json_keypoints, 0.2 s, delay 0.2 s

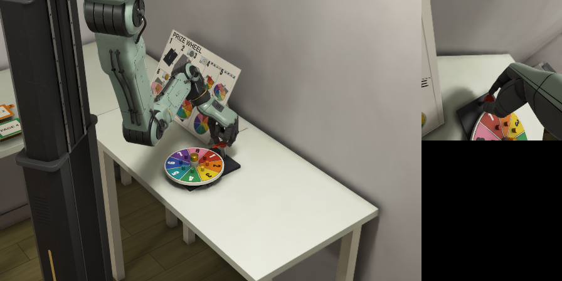R 205 470 81, 0 0 -100, 100 -5 0, 12, tips 20 33 149, 21 77 151, 8 52 78, -14 49 70. Base. Camera 735 -1331 1367, -25 79 -56, 95 30 0
{"arm": {"points": [205.4, 469.9, 201.0, 189.5, 470.6, 81.0, 221.4, 469.0, 81.0], "thumb": [19.9, 33.3, 149.1], "index": [20.8, 76.7, 150.6], "middle": [8.1, 52.1, 78.2], "ring": [-13.8, 49.5, 70.2]}, "base": [0.0, 0.0, 0.000]}

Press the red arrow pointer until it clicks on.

{"arm": {"points": [205.6, 469.3, 222.1, 180.2, 470.3, 102.1, 230.9, 468.0, 102.1], "thumb": [19.9, 21.9, 148.7], "index": [19.3, 90.5, 149.8], "middle": [8.1, 52.1, 86.2], "ring": [-13.8, 48.3, 77.6]}, "base": [0.3, 0.0, 0.000]}
